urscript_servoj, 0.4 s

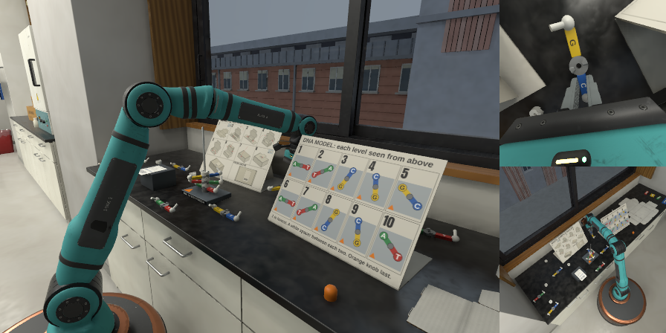R joints 11 21 84 1 85 5, 810 -135 857, -16 5 -99, 27 96 0, 15. Base. Camera 57 -864 1231, 58 76 -28, 80 -60 -1
servoj([0.1835, 0.3622, 1.4686, 0.0197, 1.4757, 0.0831])
rq_move(220)
set_base([0.000, 0.000, 0.0000])

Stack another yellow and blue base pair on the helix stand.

servoj([0.1650, 0.2169, 1.4734, -0.0253, 1.6195, -0.1338])
rq_move(234)
